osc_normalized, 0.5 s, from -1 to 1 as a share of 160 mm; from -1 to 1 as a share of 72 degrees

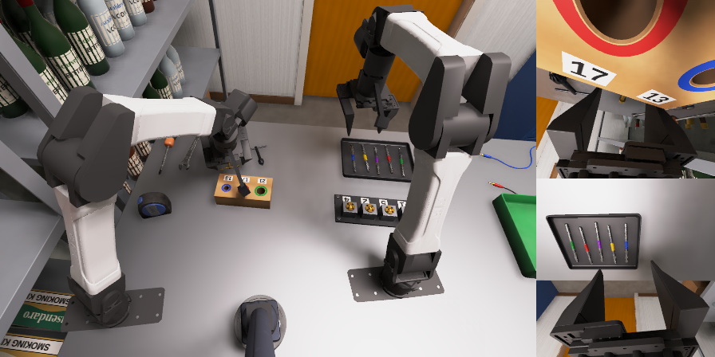R 399 -297 127, 3 -3 -100, 1 100 -3, 75. L 410 55 14, 48 8 -87, -17 99 0, 69. Camera -88 -7 635, 58 -5 -81, -9 -100 0

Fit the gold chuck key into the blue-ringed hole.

[0.000, 0.000, 0.000, 0.000, 0.000, 0.000, -1.00, 0.004, -0.004, 0.000, 0.000, -0.004, -0.001, -0.17]
